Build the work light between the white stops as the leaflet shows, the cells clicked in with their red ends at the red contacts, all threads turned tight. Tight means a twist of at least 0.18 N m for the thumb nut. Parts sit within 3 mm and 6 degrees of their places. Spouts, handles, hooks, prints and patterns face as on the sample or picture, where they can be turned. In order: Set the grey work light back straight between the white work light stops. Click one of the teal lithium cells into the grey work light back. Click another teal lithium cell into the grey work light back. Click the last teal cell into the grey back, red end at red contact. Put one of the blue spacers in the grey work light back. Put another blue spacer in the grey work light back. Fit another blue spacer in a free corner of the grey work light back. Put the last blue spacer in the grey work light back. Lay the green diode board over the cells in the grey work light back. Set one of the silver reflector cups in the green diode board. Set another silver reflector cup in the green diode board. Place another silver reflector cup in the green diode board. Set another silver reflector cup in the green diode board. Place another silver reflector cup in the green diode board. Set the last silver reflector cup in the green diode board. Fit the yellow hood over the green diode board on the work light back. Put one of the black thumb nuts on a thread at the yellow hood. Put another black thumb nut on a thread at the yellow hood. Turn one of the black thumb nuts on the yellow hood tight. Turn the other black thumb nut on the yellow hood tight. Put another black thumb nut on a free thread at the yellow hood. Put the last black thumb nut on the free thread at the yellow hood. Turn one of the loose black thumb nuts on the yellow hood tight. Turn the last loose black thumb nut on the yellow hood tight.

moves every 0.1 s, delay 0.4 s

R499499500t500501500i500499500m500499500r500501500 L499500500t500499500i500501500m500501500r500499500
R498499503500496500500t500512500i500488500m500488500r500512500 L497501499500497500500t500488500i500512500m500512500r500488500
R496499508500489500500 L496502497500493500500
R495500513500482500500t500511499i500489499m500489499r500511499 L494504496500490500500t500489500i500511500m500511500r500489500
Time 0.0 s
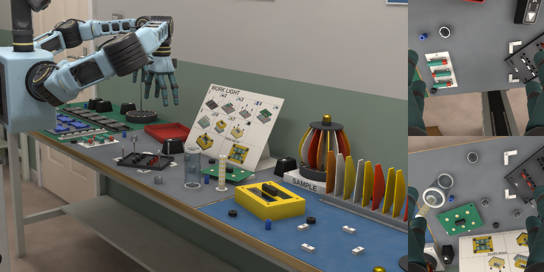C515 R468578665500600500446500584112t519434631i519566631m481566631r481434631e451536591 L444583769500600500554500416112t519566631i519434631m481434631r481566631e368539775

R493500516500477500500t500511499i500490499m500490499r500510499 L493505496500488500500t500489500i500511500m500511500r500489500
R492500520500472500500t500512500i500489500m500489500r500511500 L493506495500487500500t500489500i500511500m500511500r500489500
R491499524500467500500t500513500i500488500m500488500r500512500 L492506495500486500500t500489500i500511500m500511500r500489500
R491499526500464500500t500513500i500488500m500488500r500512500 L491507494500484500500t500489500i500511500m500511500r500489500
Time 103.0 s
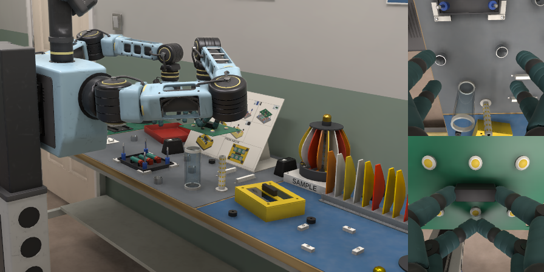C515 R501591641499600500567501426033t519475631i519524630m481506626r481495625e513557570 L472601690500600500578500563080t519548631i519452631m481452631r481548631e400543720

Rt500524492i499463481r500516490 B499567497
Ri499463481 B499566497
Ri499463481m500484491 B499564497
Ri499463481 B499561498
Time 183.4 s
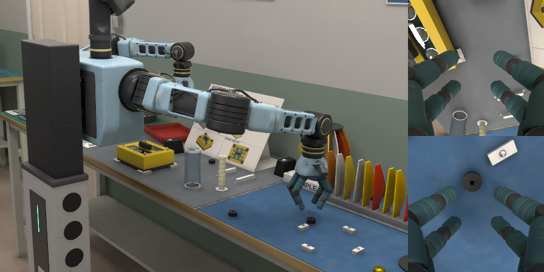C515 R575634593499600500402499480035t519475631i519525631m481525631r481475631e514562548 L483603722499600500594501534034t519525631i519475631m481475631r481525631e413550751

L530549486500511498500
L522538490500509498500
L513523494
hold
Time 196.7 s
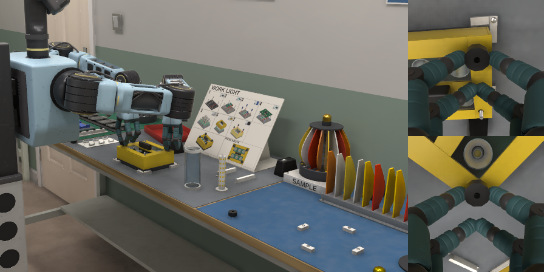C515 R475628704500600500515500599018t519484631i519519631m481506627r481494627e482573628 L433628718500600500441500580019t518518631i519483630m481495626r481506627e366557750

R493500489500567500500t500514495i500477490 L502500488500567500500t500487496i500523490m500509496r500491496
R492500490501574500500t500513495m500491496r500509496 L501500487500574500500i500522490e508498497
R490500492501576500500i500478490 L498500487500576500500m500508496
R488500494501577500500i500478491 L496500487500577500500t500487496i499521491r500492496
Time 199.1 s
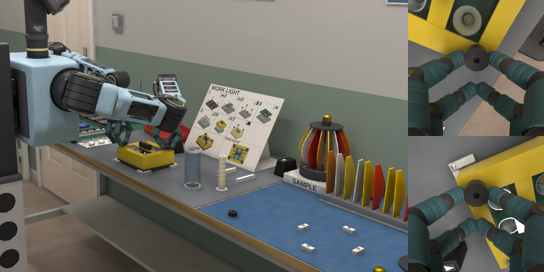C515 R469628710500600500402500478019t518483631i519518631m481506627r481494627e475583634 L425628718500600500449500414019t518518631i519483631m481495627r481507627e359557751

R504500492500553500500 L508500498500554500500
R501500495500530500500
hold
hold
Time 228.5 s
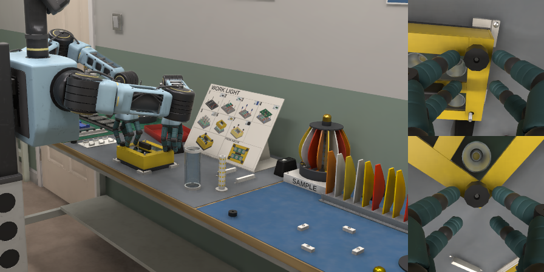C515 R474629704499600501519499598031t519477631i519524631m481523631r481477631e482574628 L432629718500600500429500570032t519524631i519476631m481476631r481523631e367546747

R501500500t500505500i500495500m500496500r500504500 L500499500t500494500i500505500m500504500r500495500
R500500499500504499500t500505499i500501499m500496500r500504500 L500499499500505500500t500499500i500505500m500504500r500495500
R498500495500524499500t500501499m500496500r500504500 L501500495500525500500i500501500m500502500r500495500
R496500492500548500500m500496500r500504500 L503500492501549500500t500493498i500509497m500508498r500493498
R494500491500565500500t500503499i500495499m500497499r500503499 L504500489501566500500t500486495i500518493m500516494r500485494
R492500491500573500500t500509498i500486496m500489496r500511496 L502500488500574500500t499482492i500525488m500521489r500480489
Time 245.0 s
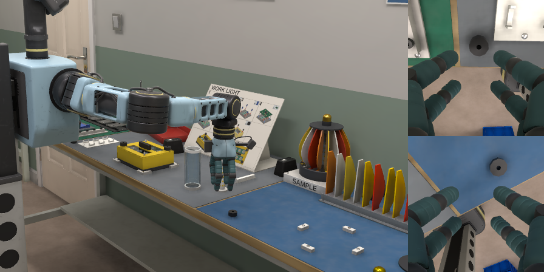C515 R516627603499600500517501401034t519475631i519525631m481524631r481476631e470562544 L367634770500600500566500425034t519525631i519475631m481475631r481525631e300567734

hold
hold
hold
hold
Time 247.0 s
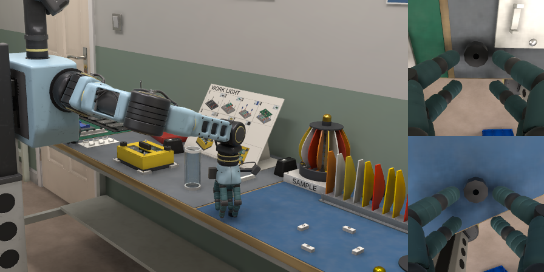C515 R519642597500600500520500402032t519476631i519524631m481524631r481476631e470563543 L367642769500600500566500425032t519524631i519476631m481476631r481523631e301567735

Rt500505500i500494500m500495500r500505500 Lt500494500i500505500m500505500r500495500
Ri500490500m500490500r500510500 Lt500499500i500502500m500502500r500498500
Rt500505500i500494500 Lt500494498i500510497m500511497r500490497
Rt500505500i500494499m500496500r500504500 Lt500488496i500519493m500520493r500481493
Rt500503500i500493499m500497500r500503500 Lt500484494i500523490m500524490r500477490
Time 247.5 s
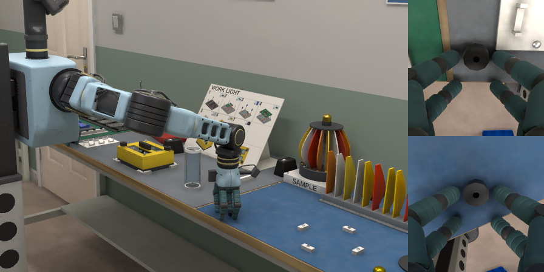C515 R519644597500600500520500402032t519476631i519525631m481524631r481476631e470563544 L367644769500600500566500425032t519524631i519476631m481476631r481524631e301567735

Rt500505498i500489497m500493498r500507498 Li500521492m500517493r500483493
Rt500511495i500480492m500484493r500516493 Lt500485495i500522491m500510496r500490496
Rt500515493i500473488m500479489r500521489
Rm500484492r500516492
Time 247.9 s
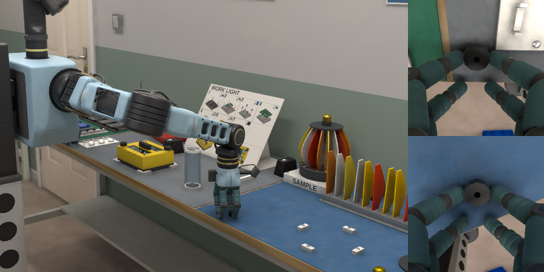C515 R519643597500600500520500402024t518482631i519521632m481516631r481484631e470563544 L367644769500600500566500425021t519519630i519482630m481486629r481514628e301567735

R499499500t500515494i500473488 L499498500
R499493499m500487494r500513494 L499492500
R499484500500499500500t500512496i500476491m500490496r500510496 L501483499501498500500
R495471505500493500500t500507498i500484494m500497499r500503499 L510471493501488500500
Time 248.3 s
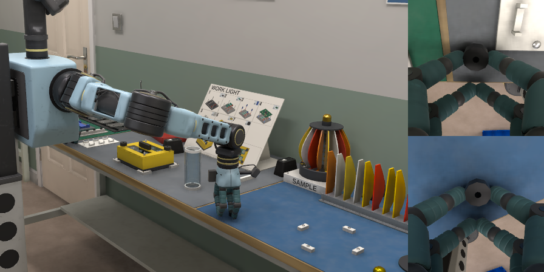C515 R519644597500600500520500402020t518484630i519520631m481506627r481494627e470563544 L367644769500600500566500425019t519517630i519482630m481494626r481506626e301567735

R489461511500486500500t500506499i500486496m500499500r500501500 L522462486500475500500
R481452521500476500500t500507498i500487496 L537456478500459500500
R475446529500467500500t500509497i500484495m500496498r500504498 L549454472500447500500
R472444535500461500500t500511496i500482494m500493497r500507497 L557458469500438500500e540482526
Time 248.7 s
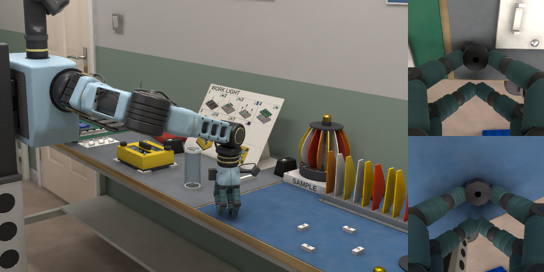C515 R519642597500600500520500402019t518484630i519519631m481506627r481494627e470563543 L367642769501600500566500425019t519517630i519482630m481494626r481506626e301567735

R470444538500457500500t500513495i500480492m500491496r500509496e505498504 L560465468499435500500e549476528
R467450543500453501500t500514494i500478490m500489494r500511494e518504516 L561475470499433499500e555474526
R465457547500449501500t500516494i500475489m500488493r500512493 L561485472500433499500e559475522
R463470553499445501500i500474488m500487492r500513492 L561492474500432499500e562477517
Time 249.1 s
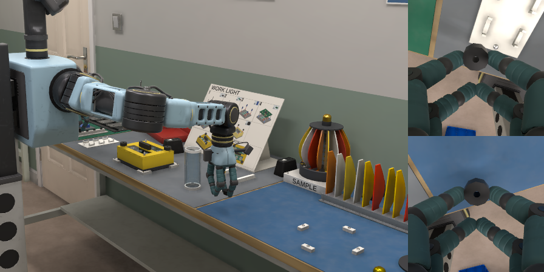C515 R514627603501600500542500409020t518483631i519519631m481507628r481493628e468561542 L377629763500600501590500455019t519517630i519482630m481494626r481506626e305565738

R462480557499441501500t500516494m500487493r500513493e534512540 L560497476500432499500
R461490560500439501500e534512547 L559499478500432499500
R460495562500438501500e533511553 L558500479499432499500
R459498564501438501500e531510562 L556500480499432498500
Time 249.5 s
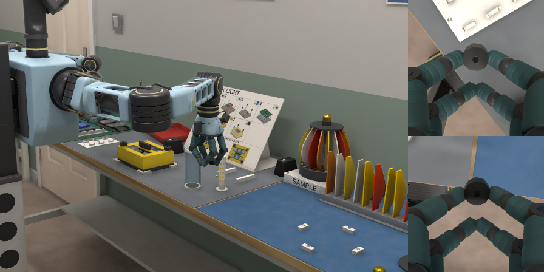C515 R503611616501600500581500441019t518484630i519519631m481506628r481494628e472562546 L397619754500600501596500527019t519517630i519482630m481494626r481506626e322557748

R459500567501438500500 L554500481500433498500
R458503568501439500500 L552500481500433498500
R458506570501439500500 L550499481500433499500
R457512570500440501500 L548500481500433499500
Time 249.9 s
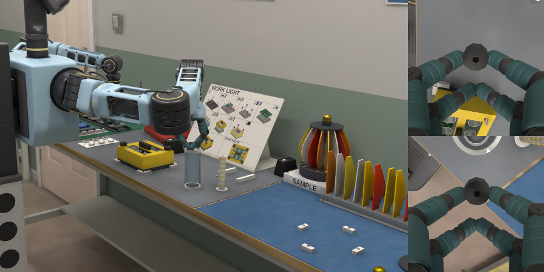C515 R491606635500600499600500504019t518484631i519519631m481506627r481495627e483565561 L417618747499600501551500586019t519517630i519482630m481494626r481506626e342550751

R456517570501440501500 L544500481500436499500
R456523568501442500500 L536500484500445498500
R457526565501445500500 L527500487500458498500
R463524554501454500500 L516500492500474499500
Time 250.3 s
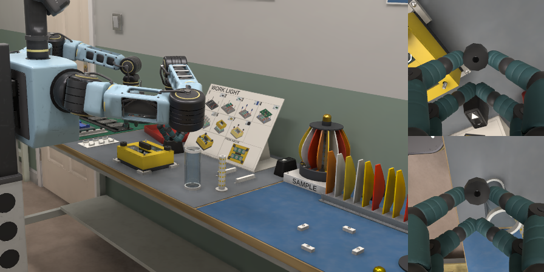C515 R478607657500600499574500567019t518484631i519519631m481506627r481495627e491569584 L435618741499600500478499597019t519517630i519482630m481494626r481506626e360548749

R471519542501465500500 L507500496500487499500
R481512526502478500500
hold
Li500524490
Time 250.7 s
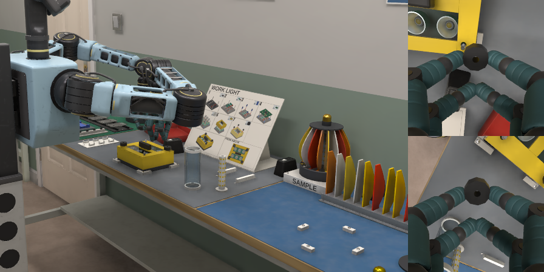C515 R464613679500600499517501598019t518484631i519519631m481506627r481495627e489572609 L448618736499600500424499565019t519517630i519482630m481494626r481506626e373548745

R499501500t500511496i500481492m500494497r500506497
Rt500506498i500487496m500499500r500501500
hold
Rt500507498
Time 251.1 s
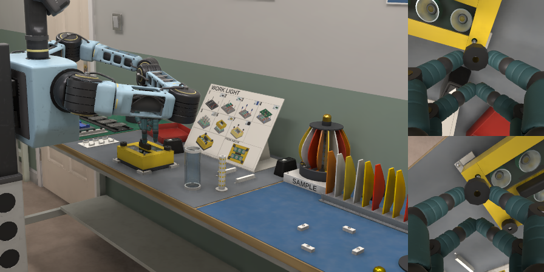C515 R456618690500600499486501599019t518484631i519519631m481506627r481495627e486574620 L450619735500600500417500555019t519517630i519482630m481494626r481506626e375548744

hold
hold
R500500498
hold
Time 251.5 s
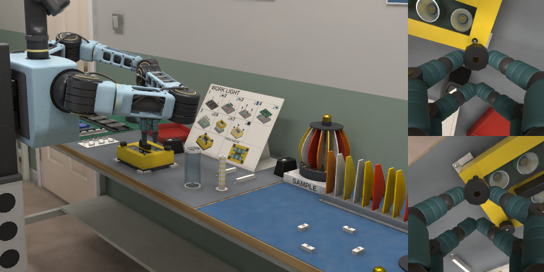C515 R456618690500600500485500599020t518483631i519519632m481507628r481493628e485574620 L450619735500600500417500555019t519517630i519482630m481494626r481506626e375548744

hold
hold
R500501500 L500501498
R501504500499500500500 L501504498
R501510500 L501510498
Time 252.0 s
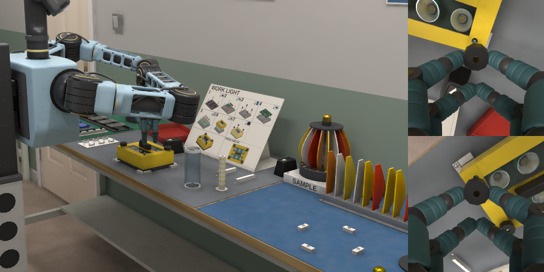C515 R456619690500600500485500599020t518483631i519519632m481507628r481493628e486574620 L450619735500600500417500555019t519517630i519482630m481494626r481506626e375548744

R500514499 L500516498
R499516499 L499518499
R499515499 L499517499
R499513499 L499513499
R500510499 L499509499
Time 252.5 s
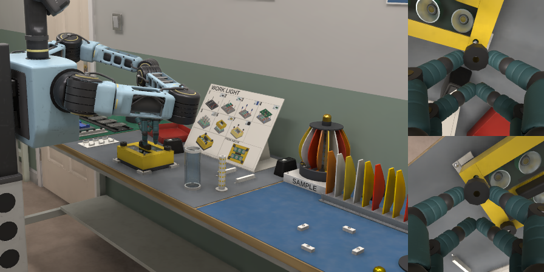C515 R456620690500600500485500599020t518483631i519519632m481507628r481493628e485574620 L450620735500600500417500556019t519517630i519482630m481494626r481506626e376549744

R500508499 L499507499
R499505499 L499505499
R499504499 L499504499
R499503499 L499503499
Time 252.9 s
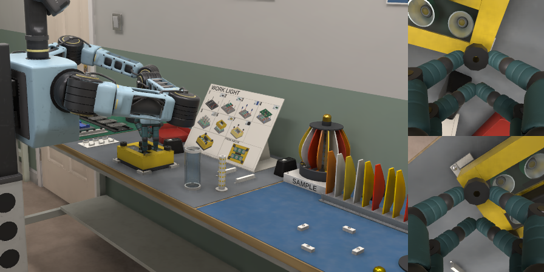C515 R456625690500600499485501599020t518483631i519519632m481507628r481493628e485576620 L450626735500600500417500556019t519517630i519482630m481494626r481506626e377551744

L499502499
Rr500502499
Rt500510497i500485494m500496498r500504498
Rt500511496i500482493m500493497r500507497
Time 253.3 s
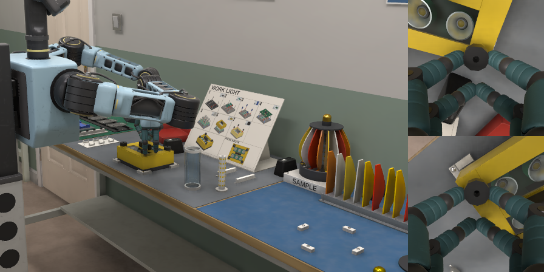C515 R456627690500600499485501599020t518483631i519519632m481507628r481493628e485577620 L450628735500600500417500556019t519517630i519482630m481494626r481506626e377552744

Rt500513495i500480491m500491495r500509495
Rt500514494i500478490m500489494r500511494
R498500496500513500500t501516494i500476489m500488493r500512493 L501500497500513500500t500487495i501522490m500508496r500492496
R498500493500536500500t501515494i500477490m500489494r500511494 L503500494500536500500i501521491m500507497r500493497e507501497
R497500490500558500500t501514495m500490495r500510495 L505500491500557500500t500488496i501520491
R495500488500571500500i500478491 L504500489501570500500i501520492m500506497
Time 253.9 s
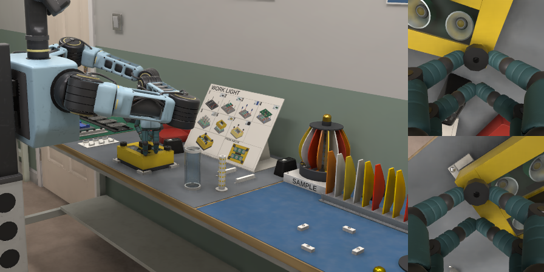C515 R457628690500600500485500599019t518483631i519518631m481506628r481494628e485578620 L451628735500600500417500556019t519517630i519482630m481494626r481506626e377552744

R492500489500576500500 L502500487501576500500r500494497
R490500490500578500500t500513495m500491495r500509495 L500500486500578500500i501519492
R488500493500578499500i500479491 L497500487500578501500
R487500495500578499500e495514501 L495500488500578500500
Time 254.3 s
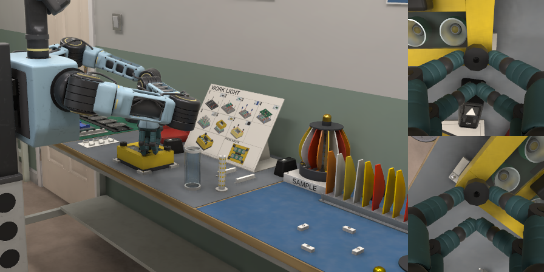C515 R456628688500600499526501597019t519483631i519518631m481506627r481494627e485578618 L452628734500600500445500584019t519518630i519483630m481494627r481506626e378552744

R487500498500578499500 L492500489500578500500
R487500500500579500500e496506506 L490500490500578500500
R488500503500579500500e497502507 L489500493500578501500
R489500506500579500500 L487500495500578501500
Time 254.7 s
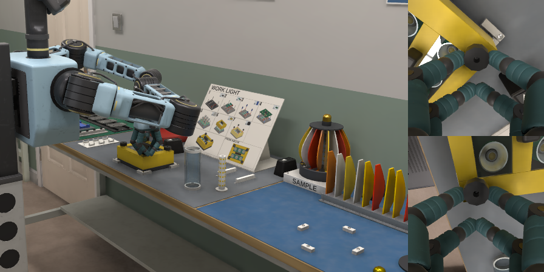C515 R454628685500600500590500543019t518483631i519518631m481506627r481494627e485581616 L452628730500600501528499596019t519518630i519483630m481494627r481506626e379554744

R491500508500579499500e496499511 L487500498500578501500e491501505
R493500510500579499500e496498512 L487500500500577500500e490500505
R495500511500578499500 L488500503500577500500
R498500511500578500500i499480492m500491496r500509496 L489500506500577501500
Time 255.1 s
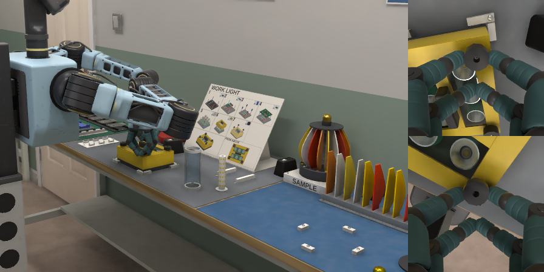C515 R449628685500600500591500458019t518483631i519518631m481506627r481494627e484584617 L450628727500600501592500539019t519518630i519483630m481494627r481506626e378555745

R500500511500578500500e496499510 L490500508500577501500
R503500510500579500500e496499509 L492500509500578501500
R506500509500579499500e496501507 L495500510500578501500
R508500508500579499500e496504505 L497500511500577501500
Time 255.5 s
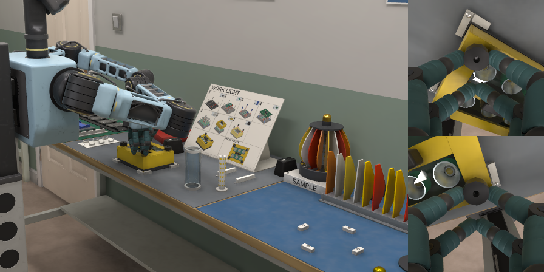C515 R447628688500600500526500403019t518483631i519518631m481506627r481494627e482584621 L446628727500600501589500455019t519518630i519483630m481494627r481506626e374555746

R510500505500578500500e499498503 L500500511500577500500
R511500503500578500500e500498501 L503500511500577500500
R512500500500578500500e500501499 L505500510500578500500
R512500498500579500500 L507500508500578500500
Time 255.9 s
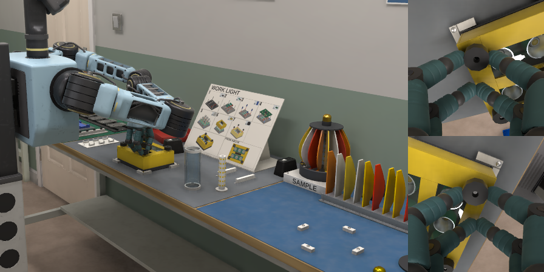C515 R448628692500600500442500418019t518482631i519517631m481506628r481494628e481584624 L443628730500600500522500402019t519518630i519483630m481494627r481506626e371556748

R512500495500579500500 L509500506501578500500
R511500493500579500500 L511500504501577500500
R508500492500565500500 L509500501501564500500
R504500494500542500500 L506500500500541500500t499489496i501518493m500505498r500495498
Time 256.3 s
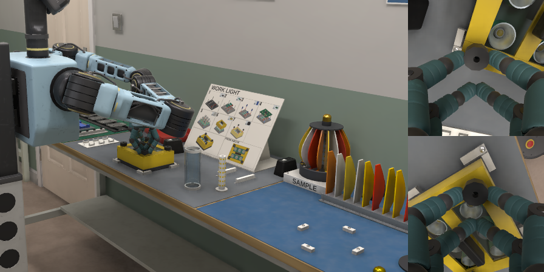C515 R451628694500600500400500492019t518482631i519517631m481506628r481494628e480584625 L444629734500600500439500420019t519518630i519483630m481494627r481506626e370557748

hold
hold
L499500499501502500500
hold
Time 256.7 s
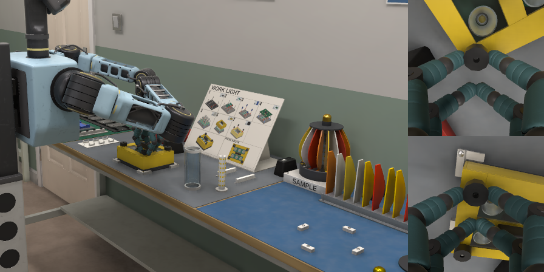C515 R455628693500600500425500567019t518482631i519518631m481506628r481494628e480587622 L447629736500600500401500488019t519518630i519483630m481494627r481506626e372559747

hold
R499499499
Ri499481492 L499500499500500500500
hold
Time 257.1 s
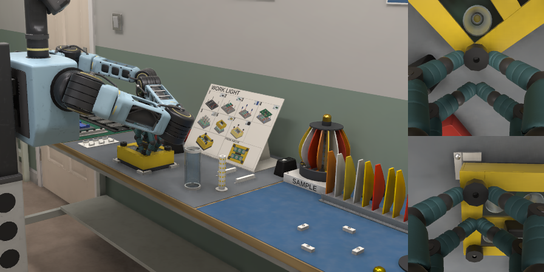C515 R455628693500600500433500574019t518482631i519518631m481506628r481494628e480588622 L448629736500600500400500499019t518518630i519482630m481494627r481506627e373559747

hold
Rt500512496i499484494m500492496r500508496 Lt500490497i501516494
R498500498t500505499i500493498m500497499r500503499 Lt500496499i500507498m500502499r500498499
Rt500499500i500501500m500501500r500499500 Lt500501500i500499500m500499500r500501500
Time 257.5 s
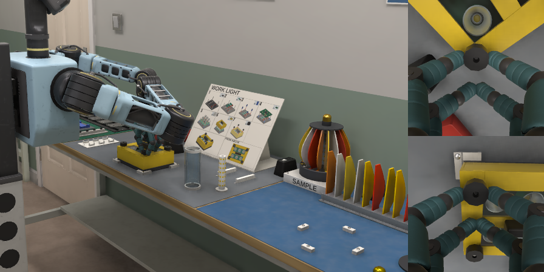C515 R456628693500600500433500575019t518482631i519518631m481506628r481494628e480588622 L448629736500600500400500499019t518518630i519482630m481494627r481506627e373559747

R497500498499496500500t500497500i500503500m500503500r500497500 L498500499500496500500t500503500i500497500m500497500r500503500
R495496501499477500500t500496500i500504500m500504500r500496500 L495496498500477500500t500505500i500496500m500495500r500505500
R491492503500455500500t500494500i500506500m500511502r500488502 L492492496500455500500
R489489504500439500500t500496500i500504500m500512503r500487503e505476509 L491489495500438500500t500501500
R488489503500432500500t500499500i500501500m500511502r500489502e505475508 L490489494500431500500m500493502r500507502
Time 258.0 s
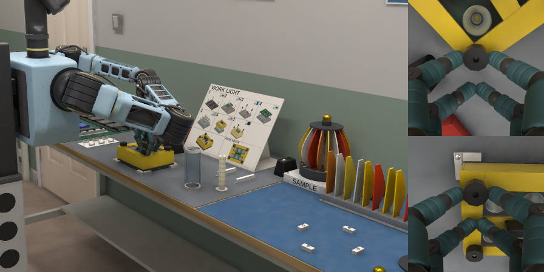C515 R455628693500600500433500574023t518481631i519519631m481507628r481493628e480588622 L448629736500600500400500498022t518519631i519481631m481493627r481507627e373559747

R489492501500429500500m500507501r500493501 L491492492500428500500t500500501m500491503r500509503
R489495499500428501500 L492495490501427500500m500491503r500509503
R489498496500428501500m500503501 L494498489501427500500t500501500i500499500m500493502r500507502
R489499494500428501500 L496499488500427500500e501494499
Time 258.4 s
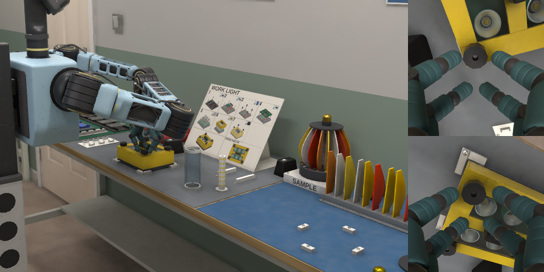C515 R453626694500600500406500534033t518475631i519524631m481517630r481482630e481585624 L446626735500600500413500452029t518523631i519477631m481488627r481512627e372559748

R490500492500428501500 L499499488500427499500m500497501r500503501e504495498
R492500491500427500500 L501499487500427499500e507497497
R494499489500427500500 L503500488500427500500e509497496
R496499488500427500500 L506500489500427500500
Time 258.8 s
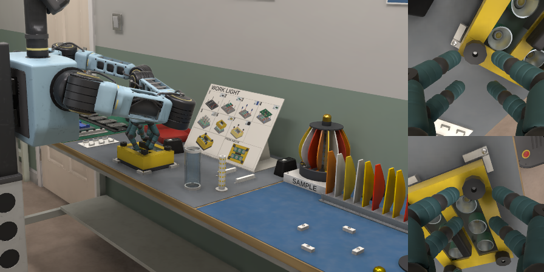C515 R449625693500600500410500456032t518476631i519524631m481523631r481477631e482579625 L443625732500600501476500403030t518523631i519477631m481479630r481521630e370557748

R499499487500428501500 L508499491500427500500
R501499488500428501500 L509499493500427500500
R503500488500428501500 L510499495500427500500
R505500489500427500500 L510500497501427500500
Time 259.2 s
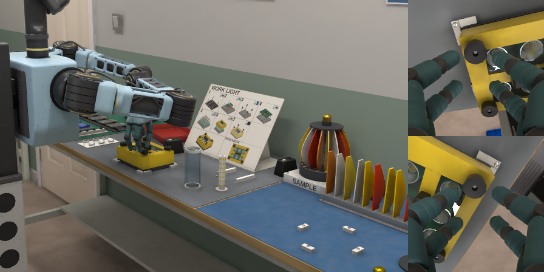C515 R447625691500600500472500404031t518476631i519524631m481524631r481477631e483577624 L444625728500600500555500416031t518523631i519477631m481477631r481523631e371555748

R507500490500427500500 L511500499501428500500
R509499492500427500500 L511499501501428499500e511497494
R510500494500428501500 L510499504500427499500e509497495
R510500496500428501500 L508499506500427499500e509496495
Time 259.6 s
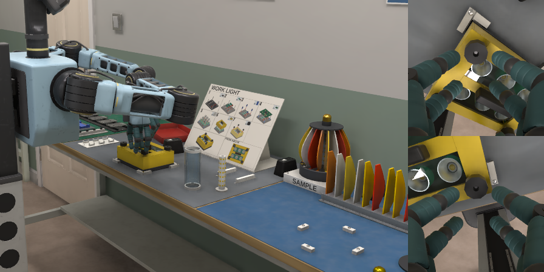C515 R447625687500600500550500414031t518476631i519524631m481524631r481477631e485575621 L447625726499600500599500484031t518523631i519476631m481477631r481523631e374555746

R511499499500428500500 L506500508500427500500
R511499502500427500500 L505499509500427500500
R510499504500427500500 L503499510501427500500
R509500506500427501500 L501500510501427500500
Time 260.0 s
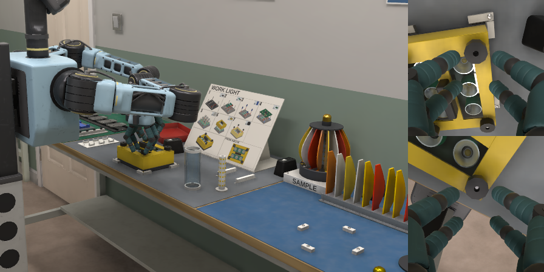C515 R450625685500600500598500478031t518476631i519524631m481524631r481477631e486573618 L451625727500600500579500561031t518523631i519476631m481477631r481523631e378554744

R507503507500428501500 L498502511501427499500
R506506509500428500500 L496505510500427499500
R503508510500428500500 L493508510500428499500
R501508510500431500500 L492509508500431500500e498498501
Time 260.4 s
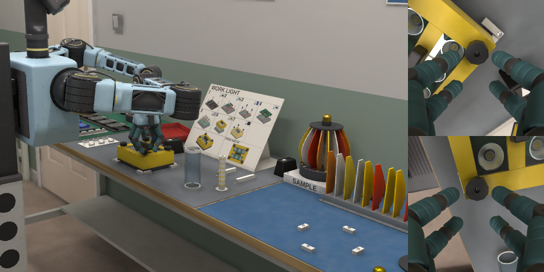C515 R454625686500600500582500557031t518476631i519524631m481524631r481477631e487571617 L453625730499600500509500600031t518523631i519476631m481477631r481523631e379553744

R500506507500450500500 L493506505500450500500
R500503503501472500500 L496503502
hold
hold
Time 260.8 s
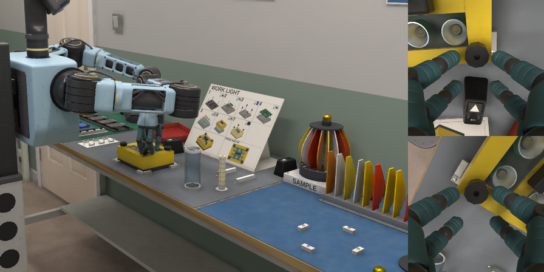C515 R456627689500600499515501599031t518476631i519524631m481524631r481477631e487570619 L451627734500600500433500574031t518523631i519476631m481477631r481523631e378553744

R499500499500499500500
hold
hold
R500499500t501505500i500494500m500494500r500504501 L499499500t500496500i500509500m500505500r500496500
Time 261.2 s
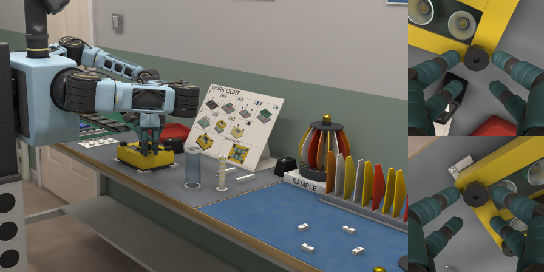C515 R456628690500600500482500598031t518476631i519524631m481524631r481477631e486570620 L450628735500600500412500548031t518523631i519476631m481477631r481523631e377552744

hold
R501500500t500505500i500494500m500494500r500504500 Lt500496500i500504500m500505500r500495500
R500500499500504500500t500505500m500494500r500506500 L500500500500504500500t500496500i500499500m500505500r500496500
R500501496500525500500t500503499i500495498m500496498r500505498 L502500497500525500500t500501500m500505500r500496500
R499500492500548500500t500507497i500487495m500490496r500511496 L505500494500548500500t500499500i500502499m500501500r500499500
